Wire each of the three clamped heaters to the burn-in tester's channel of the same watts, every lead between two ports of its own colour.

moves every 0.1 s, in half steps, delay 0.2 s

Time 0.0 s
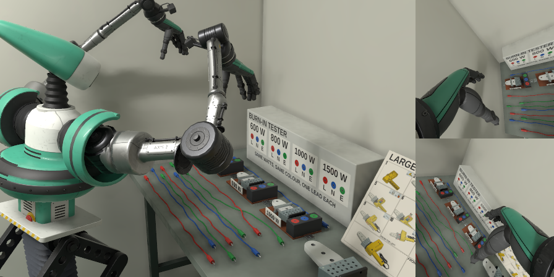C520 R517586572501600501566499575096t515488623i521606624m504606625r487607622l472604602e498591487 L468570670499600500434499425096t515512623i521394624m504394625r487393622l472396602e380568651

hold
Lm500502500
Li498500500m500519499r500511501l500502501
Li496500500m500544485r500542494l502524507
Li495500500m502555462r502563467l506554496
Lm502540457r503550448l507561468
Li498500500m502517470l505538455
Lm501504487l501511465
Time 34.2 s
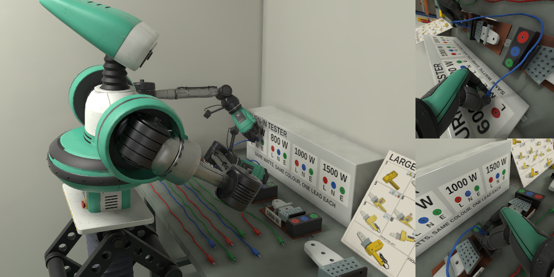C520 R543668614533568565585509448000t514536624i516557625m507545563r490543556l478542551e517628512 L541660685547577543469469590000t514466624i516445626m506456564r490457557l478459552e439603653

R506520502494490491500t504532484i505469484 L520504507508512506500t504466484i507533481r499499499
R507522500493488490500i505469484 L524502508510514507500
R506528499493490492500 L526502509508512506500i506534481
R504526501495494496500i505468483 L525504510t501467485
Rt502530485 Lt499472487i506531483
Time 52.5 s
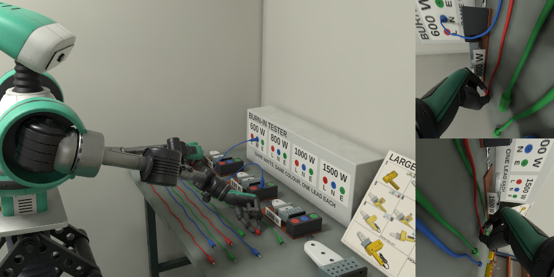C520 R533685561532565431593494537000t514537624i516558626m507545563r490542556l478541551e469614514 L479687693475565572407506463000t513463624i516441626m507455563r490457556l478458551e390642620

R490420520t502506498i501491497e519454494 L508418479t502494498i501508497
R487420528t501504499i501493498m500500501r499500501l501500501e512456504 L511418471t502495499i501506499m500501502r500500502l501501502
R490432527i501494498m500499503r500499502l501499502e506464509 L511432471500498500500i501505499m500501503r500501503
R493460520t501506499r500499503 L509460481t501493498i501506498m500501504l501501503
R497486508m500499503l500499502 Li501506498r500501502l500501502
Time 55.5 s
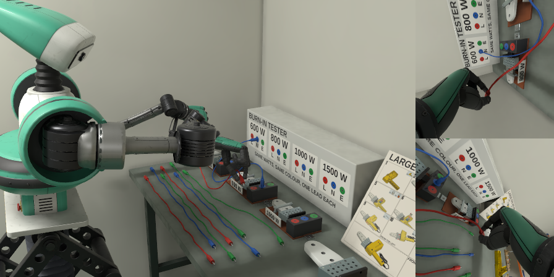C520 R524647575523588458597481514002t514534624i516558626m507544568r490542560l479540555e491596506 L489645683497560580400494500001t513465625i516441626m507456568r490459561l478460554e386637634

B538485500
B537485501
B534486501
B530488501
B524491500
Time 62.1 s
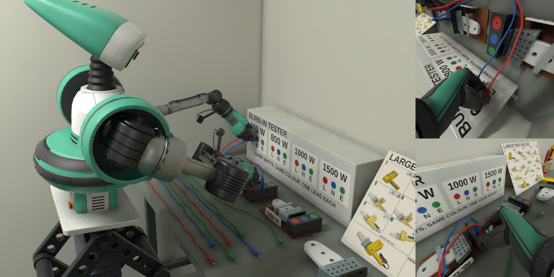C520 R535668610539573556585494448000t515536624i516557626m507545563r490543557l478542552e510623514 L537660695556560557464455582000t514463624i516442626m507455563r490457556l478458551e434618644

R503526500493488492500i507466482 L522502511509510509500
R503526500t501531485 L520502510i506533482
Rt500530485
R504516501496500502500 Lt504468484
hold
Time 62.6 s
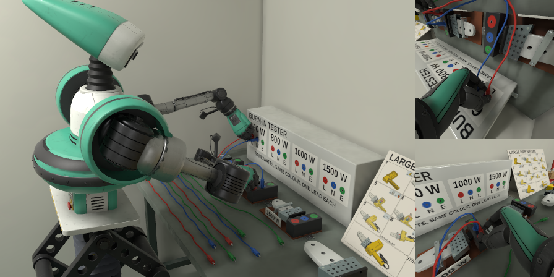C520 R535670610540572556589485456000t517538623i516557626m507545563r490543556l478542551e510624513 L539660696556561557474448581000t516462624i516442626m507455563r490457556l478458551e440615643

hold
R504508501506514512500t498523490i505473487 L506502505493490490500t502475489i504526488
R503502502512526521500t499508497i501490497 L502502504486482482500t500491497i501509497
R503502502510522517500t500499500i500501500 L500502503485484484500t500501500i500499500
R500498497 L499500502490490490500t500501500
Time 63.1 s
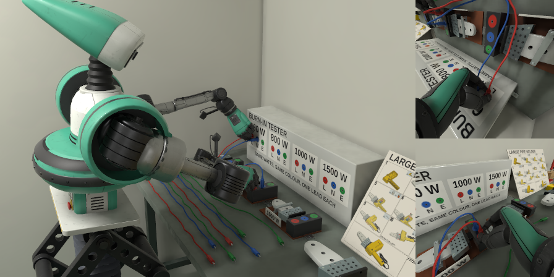C520 R535670610540573556587488453000t517538623i516557626m507545563r490543556l478542551e510624514 L539660695556561557471450582000t517462624i517442626m507455563r490457556l478458551e439616644

R488476479500502503500t501499500i500502500e513492485 L491492496t500501500i500498500
R474448461496500502500t501499500i500502500e527484470 L480478490500498497500t500502500i500498500
R462418443483494503500t500495500i499507500m500500502r500499501l500499501e538472465 L461454482500492497500t500505500i499495500m500500502r500501501l500501501
R461404432470488503500t499495500i499506499r500499502e539464467 L447438471499482494500t500506500i499496499m500499504r500500503
R471408427462484505500t498495500i499504499m500499507r500498506l500499504e539456467 L446434466497472490500t499505500m500501506r500502505l500501503
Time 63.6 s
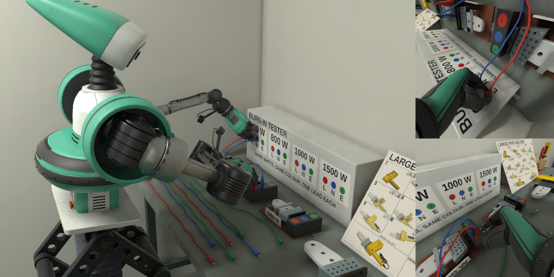C520 R533665606539574555583497445002t517535624i516560626m507545563r490543556l478542551e511624512 L537658695556560557460459582003t516465624i517439626m507455563r490457556l478458551e433619645

R483422425459484505500m500497506r500499504l501499503e538446471 L455442463495466486500m500503506r500501503l501502506
R496436418454482506500t499499501m499499507l501499506e550402472 L463450463493458485500m499502505r500503504
R506446403446480506500t499499501i500499500m499500505r500498503e555368461 L465454457493452485500m499500505r500502504l500500503
R517458391440478508500r500498503l501499504e545362449 L465456452493450482500m500500502l500500502
R522474388437476508500r500499503l500500502e527376446 L467462446491448481500m500500502r500500502
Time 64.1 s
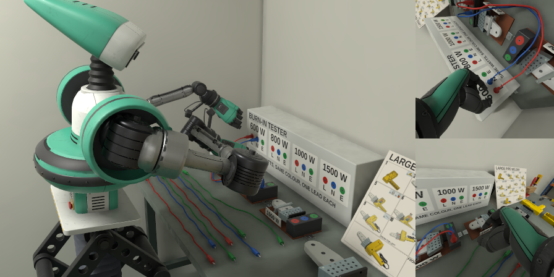C520 R525647589531588537589486457010t516529624i515566625m507543569r490541561l478540554e522610503 L525644688547558567441465572010t515471624i516435625m507457570r490459561l478460556e411618649

R527488388437476508500m500500501e514384443 L470468443491448481500m500500501l501500501
R531502389437476508500r500501501l500500501e504402446 L475478440491446481500m500499501r500499501l501500501
R537512391437476508500r500501501e500436446 L479486437494446481500r500499501
R540522391437476508500r500501501e500466443 L482498433493446482500
R543528390438476507500e498478444 L485506429493446482500
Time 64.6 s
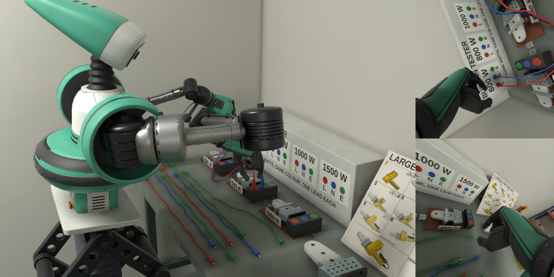C520 R531640557523597489597476490011t515528625i515565625m506543574r490539565l478539559e529579489 L515634674520558579409482536011t515471624i516434625m506457574r490460565l479461559e404620647

R545536387441478506500r500500501e497488446 L488514425493446482500
R545540391448480507500e496496445 L492524420493448482500
R543540397458484507500e493494448 L496532420493454485500
R538536411470488503500 L499532427497466490500
R530534425482492501500 L498536439498482496500
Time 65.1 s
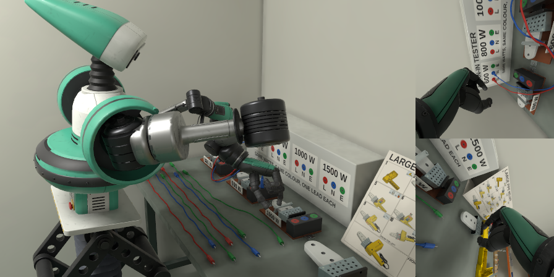C520 R542648527524581446597485521011t515528625i515565625m506543574r490540566l478539560e528574475 L510636656492562578400498491011t515471624i516434625m506456574r490460566l479461560e414634638

R520520448 L499522460
R510510475 L500512480
hold
hold
hold
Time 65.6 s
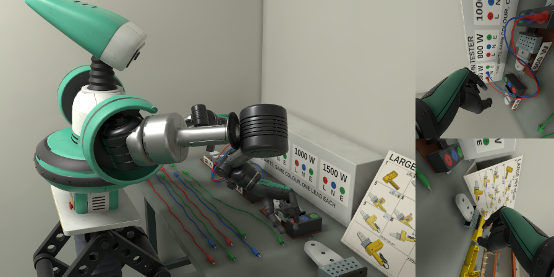C520 R549654510526572436595491528011t515528625i515565625m506543574r490540566l478539560e526574464 L509642643483564575403503475011t515471624i516434625m506456574r490460566l479461560e421641630

hold
B500501501
B498505510
B494514526
B489524544
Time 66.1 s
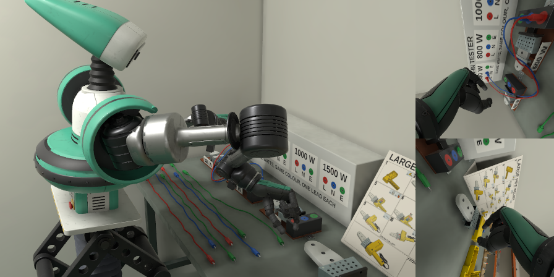C520 R549655511526572436595490528011t515528625i515565625m506543574r490540566l478539560e526574464 L509642643483564575403503475011t515471624i516434625m506456574r490460566l479461560e421641631

B487531556
B486532559
R496496502 B488527551
B492518535
hold
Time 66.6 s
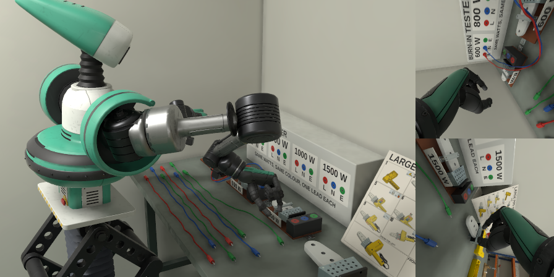C520 R541654539536572441590490542011t515528625i515565625m506543574r490540566l478539560e525574489 L481643663472564571408503461011t515471624i516434625m506456574r490460566l479461560e396641637

hold
hold
hold
hold
hold
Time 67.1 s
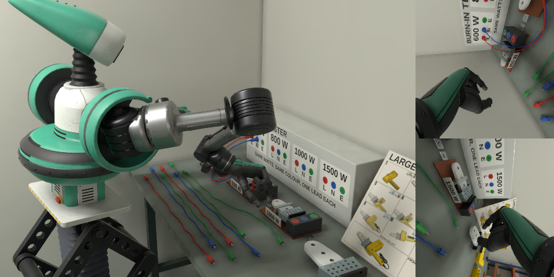C520 R537655548539572443587490548011t515528625i515565625m506543574r490540566l478539560e524574498 L469642669468564570410503456011t515471624i516434625m506456574r490460566l479461560e386641638

hold
hold
R505502496 L504504498
R519512491497498500500 L508530499500498500500
R535528483493498500500e503522480 L514560498500496497500
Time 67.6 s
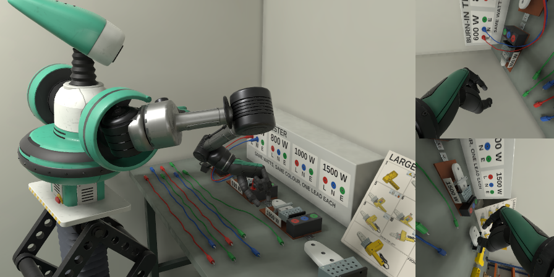C520 R537654548539572443587490548011t515528625i515565625m506543574r490540566l478539560e524574498 L469642669467564570410503456011t515471624i516434625m506456574r490460566l479461560e386641638

R545550479491496499500e504544478 L519588494500492497500
R544568477488494499500e503562482 L522602494500490497500
R532572484488494499500e501566491 L518604496500490497500
R520568490491496499500e499566494 L511594498501494496500
R508558496e497558498 L504578498
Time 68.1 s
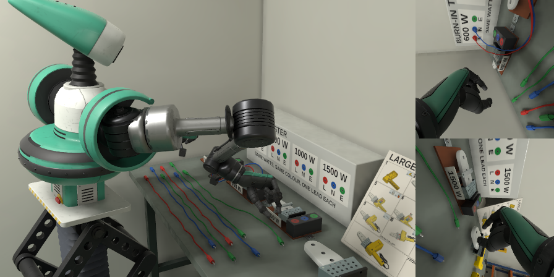C520 R545664544541568439586493550010t515528625i515565625m506543574r490540566l478539560e524582494 L473659668464565568413504451011t515471624i516434625m506456574r490460566l479461560e387645634

R502546497 L500558500
R500524500 L500530500498500499500
R500510500
R500500500
hold
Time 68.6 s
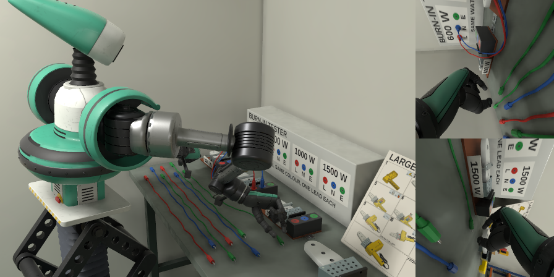C520 R548677543542566437585495552010t515528625i515565625m506543574r490540566l478539560e524594494 L474677668464565566415505448011t515471624i516434625m506456574r490460566l479461560e386647629

hold
L500500500
R500500507 L502510501
R501504518 L506528505500498500500
R502512521498502499500 L508538506
R503522517 L506534505502498501500
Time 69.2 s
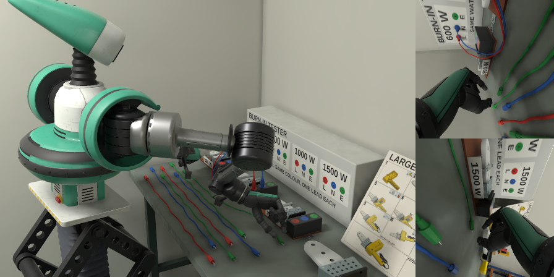C520 R548677544542566438585495552010t515528625i515565625m506543574r490540566l478539560e524594495 L475678668464566566415505448011t515471624i516434625m506456574r490460566l479461560e386647629

R501526508 L503526502
R500526503 L500520500
R500520500 L500514500
R500514500 L503510502
R502510501 L505506504
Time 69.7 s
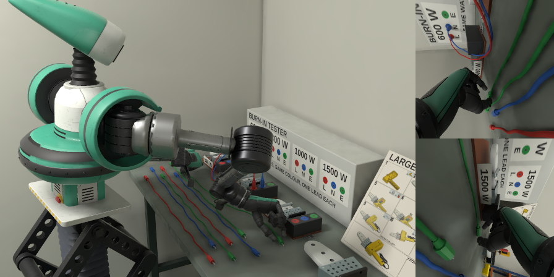C520 R548683547542565437586495551010t515528625i515565625m506543574r490540566l478539560e524598500 L476686669462565566415505447011t515471624i516434625m506456574r490460566l479461560e388648627

R502508501 L502506501i499501500
R500506500
L498504499
R500502500
Lt503500500
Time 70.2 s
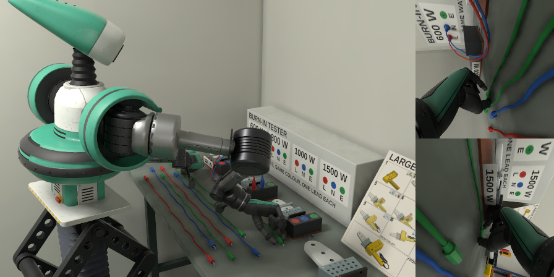C520 R549685547542565437586495551010t514529625i515565625m506543574r490540566l478539560e523599501 L476687669462565566415505447011t513471624i515435625m507456574r490460566l479461560e389649627

Rt501499500 Lt504500501
Rt501504500i500497500 L497502500t503497500i500503500
R500504500t501506500i500495500 L494506498t502496500i500505500
R500508500i500495500 L491508499t502495500
Rt502506500i501494500 Li501505500
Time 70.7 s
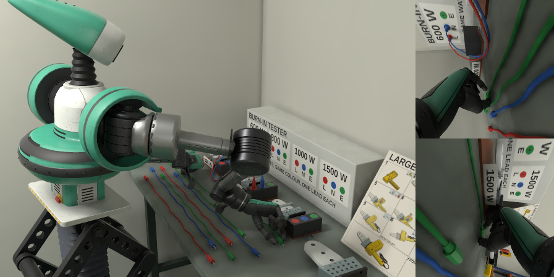C520 R548685547542565437586495551009t513530625i515564626m506543574r490540566l478539560e523599501 L476687668462565566415505447009t513470624i515436625m507456574r490460566l479461560e389649627

Rt502506500i501494500 Lt503496501i501506500
Rt502506500i501492500 Lt502496500i501507499
Rt502506498i501492498 Lt502494500i501508499
Rt503514495i503485494m500500498r500501498l501500498 Lt502493499i501509499
Rt504522491i504477490m500500497r500500497 Lt503494498i502509497
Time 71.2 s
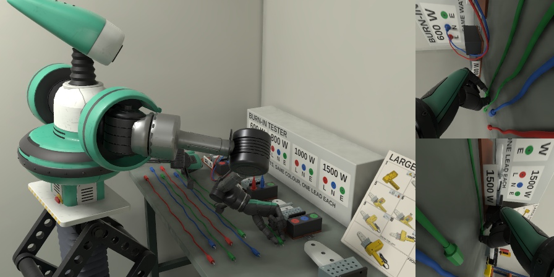C520 R549685547542565437586494551002t513535625i515560627m506543574r490540566l478539560e523600501 L476687668463565566415506447003t513466625i515440626m507456574r490460566l479461560e388649627

Rt504522491i505475489m500500497r500500497l501501497 Lt504486495i503516494m500500497r500500498l500500498
Rm500500497r500500497 Lt504478491i504523489r500500497
Rm500500497r500500497l501500497 Lt504478491i505525489m500500497r500500497l501500497
Rm500500497r500500497l500500498 Lm500500497r500500497
Rt503520492m500500497r500500497l500500498 Lt505479492m500500497r500500497l501499498
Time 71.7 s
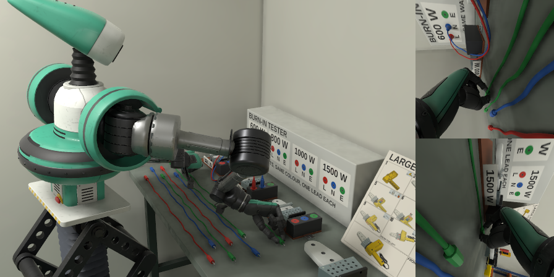C520 R549685547543565437586494551000t514538624i515560626m506544570r490540562l479540557e523600501 L476686669463564567416507447000t513462624i520441626m507456571r490460564l479461558e388649627

Rm500500497r500501497l500500498 Lm500500497r500500497l500500498
R497506498t503518493i504477491m500500497l500501498 L498506499t505480493i504523491m500500497r500500497l500500498
R496488499t503515495i504480493m500500497r500501498l500501498 L500490497t504483494i504520492m500500497l500500498
R493466502t502513496i503482494m500500497r500501498l500501498e505478494 L499468494t503486495i503517494m500500497r500499497l500499498
R492438511t502510497i501487495m500501498e507462490 L507440488t503488496i500515494m500500497l500499498
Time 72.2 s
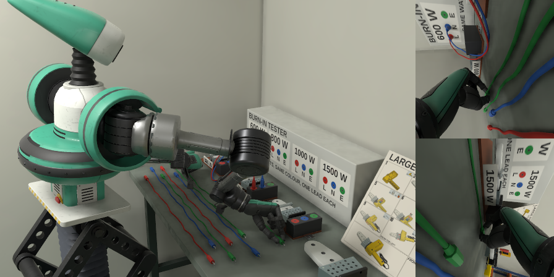C520 R549685547542565437586494551000t513538624i516560626m506544566r490541558l479540553e523600501 L475687669463565567416506447000t513463624i517441626m507456567r490460559l479460554e388649627

R486422519t503507498i500493497r499501499l500501499 L513420479t503492498i499510497l500499498
R482418524t503506498i500495498m500500501r499501501l500500501 L516418475t502495499i500507498m500499499r499498499
R481430523t503507498m500500502 L514430473m500500502r500499501l500500501
R488456516t503509497i501493498r500500502 L510456483t501494498m500500503r500499502
R494484508t502507498i501495499m500500502l501499501 Lm500501503r500500503l501501502e508496506
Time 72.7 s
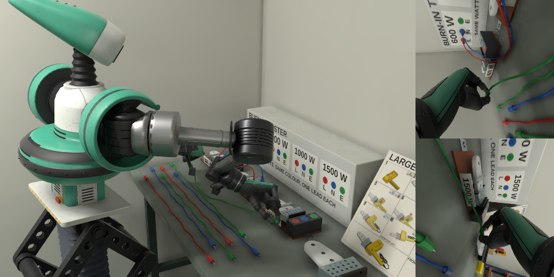C520 R545669551542565437585494552002t513535625i516558626m506544564r490542557l478541552e525592499 L478671664463565566415505447001t513465625i516442626m507455563r490458557l478459552e391648628

Rm500499502r500499502l501499502
R500500500m500499502 L500500500
Ri501493498
R498484513500492500500 L506482502493494490500
R496462536500480500500e500476510 L516456509482486474500
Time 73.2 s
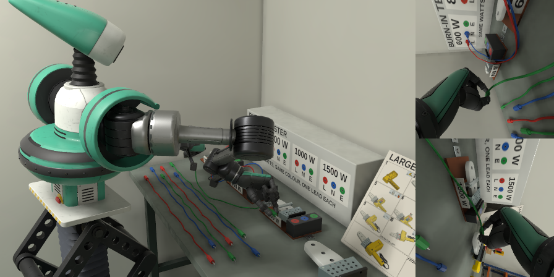C520 R544665552542565437586495551001t514535624i516559626m506544567r490541560l479540554e525591500 L479667662462565566415505447001t512465624i516442626m507456567r490458560l479460554e393648628

R493450567500464500500e501464516 L525440516471480462500
R493452591497450500500e500464520 L532444521467476456500
R492460603497440500500e499468519 L535456520467476454500
R496468601499436502500e497470510 L537462520467476454500
R498476595499436502500e498476499 L536470519467476454500
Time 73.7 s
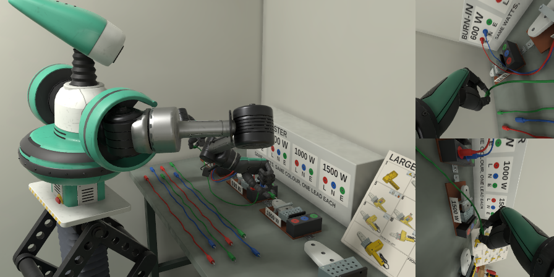C520 R543657565555565447572496570001t514535624i516559626m506543567r490541560l479540554e525585502 L484658664472583549425513435001t512465624i516442626m507456567r490458560l479460554e399648627

R498480590499434502500e499478492 L537476520467474454500
R501482587500434500500t500507498i501493498e499480492 L536482522467474454500e524496495
R504486587500434500500t500508498i501492498e499482492 L536486522467474454500e515494503
R507488589499434502500m500501499r500501499l500501499 L536488522467476454500e506492509
R510490591499434502500 L540494519465476452500e506496502
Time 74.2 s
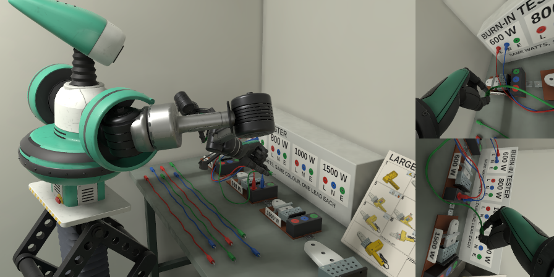C520 R543650593576564488518498598001t514535624i516559626m506543567r490541560l479540554e524578503 L496651669506599514451516414001t512465624i516442626m507456567r490458560l479460554e407647623

R515494598499434502500 L542504521465474452500e502498504
R521498604499434502500t502508498 L543512519467474454500e498500503
R528502604499440502500 L543528519469476455500e490502503
R537506599499450502500 L544544517467476454500e491508491
R540514581500466500500 L538554513474480464500e488508493
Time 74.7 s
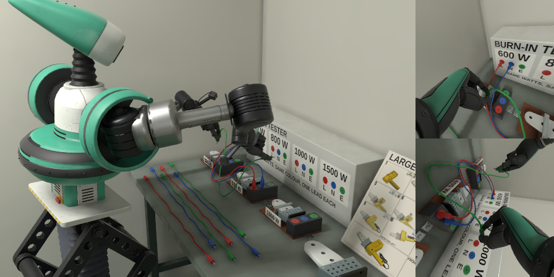C520 R547648620571564529462501592001t513535625i516559626m506544566r490542559l478541553e524574509 L508651673545589491476502403001t512465624i516442626m507456567r490458560l479460554e409646625

R541520559502482501500 L526558504485488479500t501493498m500500501l500500501e491506496
R531516532 L514542501t501492498i501508497
R516506512502498501500 Lt501493499m500499500l500499500
Rt502507498i501493498 L501502498t501494499i500506498
Rt501506498i500494498m500500501 Ll501500500
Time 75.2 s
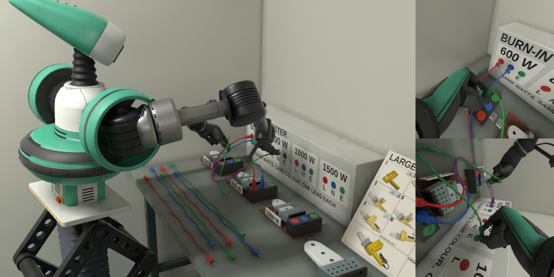C520 R555652636563565543443501582001t514535625i516559626m506544566r490542559l478541553e520577526 L516663675564575484487490401001t512465624i516442626m507456568r490458560l478460555e407647624

Rr500499501l501499501 Lt502493498m500500501
R500502500
hold
hold
hold
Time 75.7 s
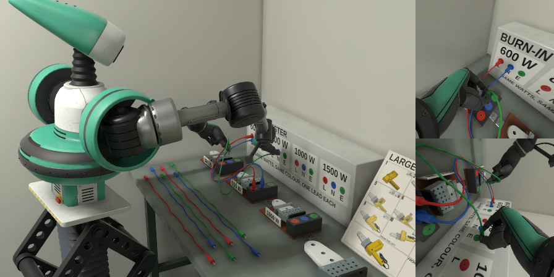C520 R555652636563564543443501582002t514534625i516558626m506544567r490541560l479540554e520578526 L516663675564576484487490401001t511465625i516442626m507456568r490458560l479460554e407647624

hold
R499516509501504498500 L524504498493500502500
R500532517502508494500 L545508496488500506500e544472517
R506532522501508496500 L548514495488500506500e540468524
R516520519 L533520499494500505500e525478516
L516516499496500502500e514490505
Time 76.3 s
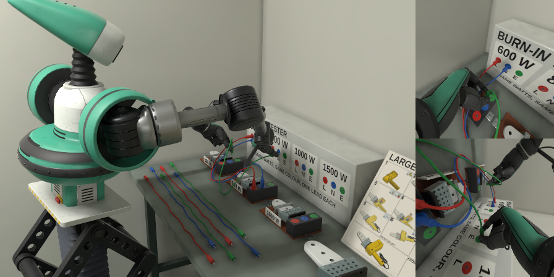C520 R555655638565563542445501584002t513534625i516558626m506544567r490541560l479540554e520582527 L521663674562576481487486402001t511465625i516442626m507456568r490458560l479460554e412645625

R500502503501500498500 Lt504494498
hold
hold
hold
hold
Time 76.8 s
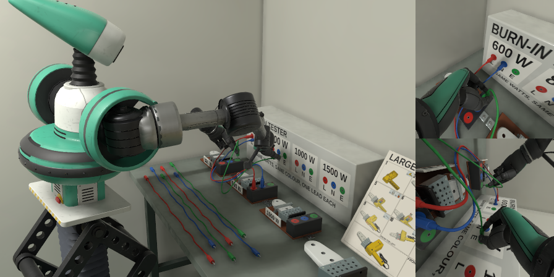C520 R557658640567562541447501585002t513534625i516558626m506544567r490541560l479540554e519585530 L525666674561577478487482402001t513465624i516442626m507456568r490458560l479460554e415642627

L499500502
hold
L500500500
hold
hold
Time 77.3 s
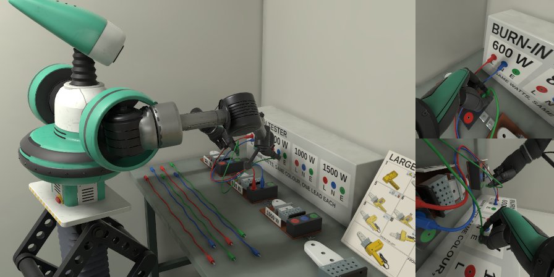C520 R557658640567562541447501585002t513534625i516558626m506544567r490541560l479540554e519585530 L525667674561577478487483402001t514465624i516442626m507456568r490458560l479460554e415642627

hold
R503498502 L498500499516500499500
R506498505 L498498496527502497500
R511498505 L498500496521502498500
R514500505 L498498499
hold
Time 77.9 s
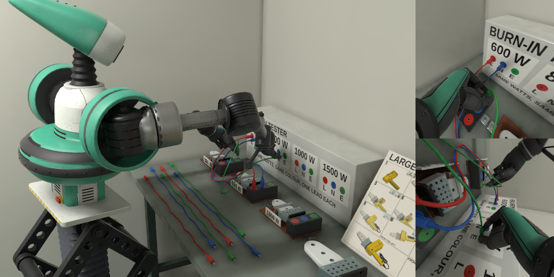C520 R558657641567562541447501585002t513534625i516558626m506544567r490541560l479540554e519585531 L525667674561578487486494401001t514465624i516442626m507456568r490458560l479460554e413643626

R503500502
hold
hold
hold
hold
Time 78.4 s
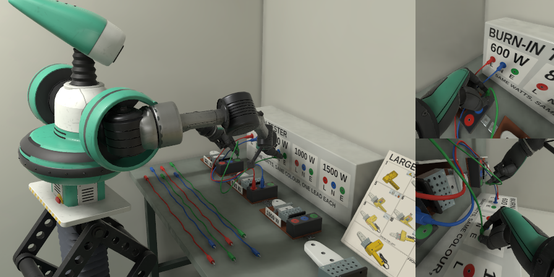C520 R559658642567562541447501585002t514535624i516558626m506544567r490541560l479540554e518586532 L525667674561578488486495401001t514465624i516442626m507456568r490458560l479460554e413643626

R501500498
R501502498
hold
hold
hold
L500502500
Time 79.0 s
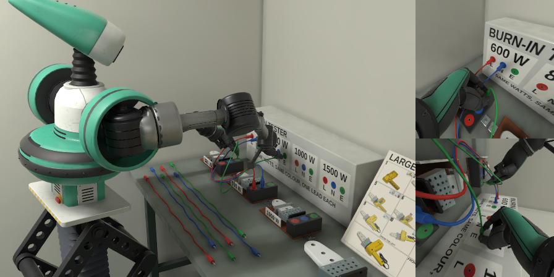C520 R560658642567562541447501585002t514535624i516558626m506544567r490541560l479540554e518586532 L525667674561578488486495401001t514465624i516442626m507456568r490458560l479460554e413643626

L500506500
L498512499
L498514499
hold
L500504500
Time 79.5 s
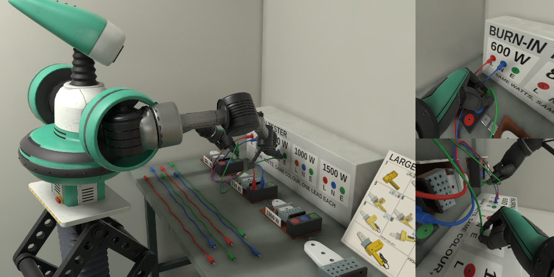C520 R560658642567562541447501585002t514535624i516558626m506544567r490541560l479540554e518586532 L525668674561578488486495401001t514465624i516442626m507456568r490458560l479460554e413644626

hold
hold
R504500501498498499500t501509498i501493498m500499501 L500504500503502500500t501492498i501508497r500501501
R508500503497496498500t502512497i502490497m500500499r500501499l500501499 L500508500504504501500t502487497i502513496m500500499r500501500
R512498504495496496500m500500497r500501498l500501498 L498512499504506501500t502482494i503518493m500500498r500500498l500500499
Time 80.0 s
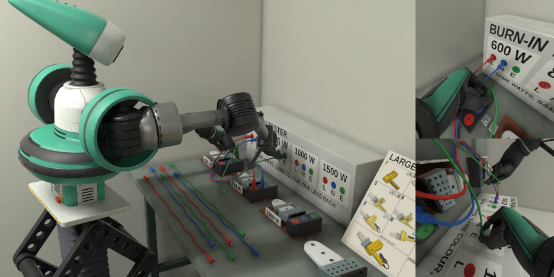C520 R560658642567562541447501585002t514535624i516558626m506544567r490541560l479540554e518586532 L525669674561578488486495401001t514465624i516442626m507456568r490458560l479460554e412644625

R514498505495496496500t501514496i502487496r500501497 L498514499503506500500t503479492i504521492m500500497l500499498
Rt500515495i502484494m500500497l500501498 Lt502477491i504522490m500500497r500499497
Rt500517494i503482493m500501498r500501498 Lt503477491m500500497l500499498
Rt500519493i503480492 Lm500499498r500499498
Rt501521492i504479491
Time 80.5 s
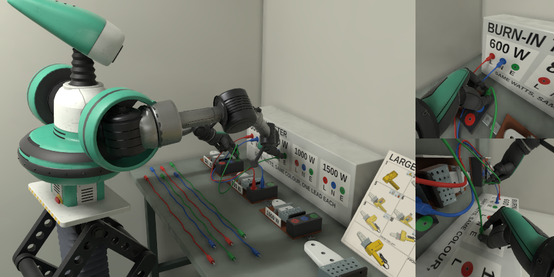C520 R561658642567562541444505583000t515536625i516558626m507544564r490542557l478541552e516585535 L525670673562578488483498402000t515464624i519443626m507456565r490458558l479459553e411644626

Rt500517494i503483494 L502506501502500501500t503474489i502526488
R502502501503504502500t500506498i500494498 L502512501506506499500t504470487i504530485
R497504500506506505500t500499500i496500500 L500518503508512499500t504470486
Rt501498500i499501499 L498524503510514500500i505530484
R500502503503502502500t501498500i499501499 L499528502509512501500
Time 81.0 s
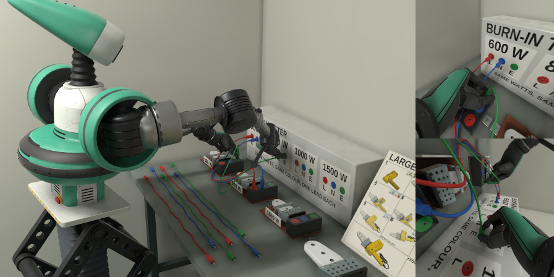C520 R561658642567562541446503584001t514536624i517559626m507545563r490543556l478542551e517585535 L525671673562578488480501402000t515464624i516443626m507455563r490457556l478458551e411645626

R496506502505508494500t501498500i499502499
R490508500509514484500t501495500i499505500m500500502r500499501l500499501 L500520500502502501500
R488508499513518479500i499503500m500499505r500500503l500500503
R493504500513518479500t500498500m500498507r500498506l501498505
R497502500508514486500m500499504r500499503l500499503
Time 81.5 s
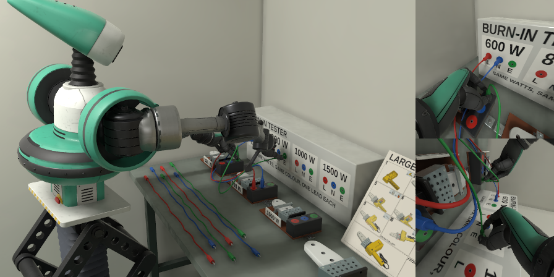C520 R560658642573556539452501588008t515531625i516563626m507545564r490542557l478541552e519591530 L525672674562577489473507404000t517463624i516443626m507455563r490457556l478458551e408645627

Rm500500502r500497504l501498503
R502500504501500498500m500500502r500498503l501499503
Rr500499504
R502502501m500500502r500500502
Rt500503500i500497500m500500504r500501502l500500501 Lt503466483i507534481
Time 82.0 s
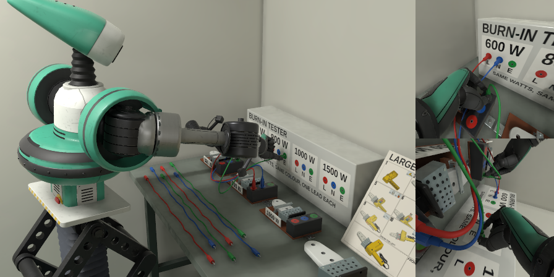C520 R559658641580548536459500591009t515530625i515564626m507543570r490539564l479539558e519601526 L525672674562577489473507404000t517463624i516443626m507455563r490457556l478458551e408645627

Rt500506500i500494500l500500501 L500518500t503462480i508537478
R502504501 Lt503461479i508538477
Rt500505500i501494500 L500520500
R503504502t500507498i501493498
Rt502519493i504480492m500500497r500500497l500501498
